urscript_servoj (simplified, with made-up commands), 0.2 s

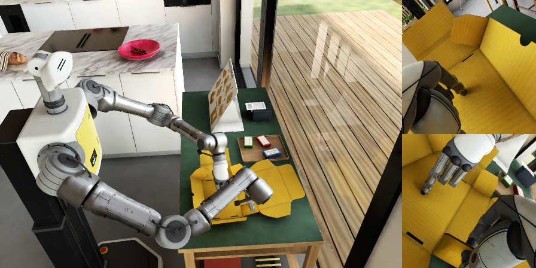R joints 51 27 -39 70 78 -72 -59, 719 -106 885, 9 -1 -100, -1 100 -1, 0, tips 19 44 122, 20 57 123, 7 47 73, -11 44 65. L joints 43 31 -52 90 75 -62 -40, 606 45 834, 1 -1 -100, -1 100 -1, 73, tips 9 11 133, 18 -110 135, 7 -47 81, -11 -44 71. Torso joints 807. Base. Camera 469 -966 1967, 5 79 -61, 99 -11 -5
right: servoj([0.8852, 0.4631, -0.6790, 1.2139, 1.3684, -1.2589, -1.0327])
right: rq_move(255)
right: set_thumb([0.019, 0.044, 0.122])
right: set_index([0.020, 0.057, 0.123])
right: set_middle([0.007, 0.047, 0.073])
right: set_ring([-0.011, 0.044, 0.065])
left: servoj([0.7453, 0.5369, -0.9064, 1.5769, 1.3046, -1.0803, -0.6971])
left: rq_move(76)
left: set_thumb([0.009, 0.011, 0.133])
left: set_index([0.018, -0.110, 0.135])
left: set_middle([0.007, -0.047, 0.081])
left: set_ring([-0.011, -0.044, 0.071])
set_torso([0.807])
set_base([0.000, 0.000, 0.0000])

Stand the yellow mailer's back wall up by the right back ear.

right: servoj([0.7805, 0.5264, -0.6791, 1.4520, 1.2782, -1.1990, -0.9449])
right: set_thumb([0.022, 0.069, 0.108])
right: set_index([0.025, 0.033, 0.107])
right: set_middle([0.007, 0.047, 0.070])
right: set_ring([-0.011, 0.045, 0.062])
left: servoj([0.7406, 0.5267, -0.9181, 1.5461, 1.3107, -1.0801, -0.7248])
left: rq_move(113)
left: set_thumb([0.010, 0.003, 0.135])
left: set_index([0.020, -0.098, 0.138])
set_torso([0.806])
set_base([0.000, 0.000, 0.0002])
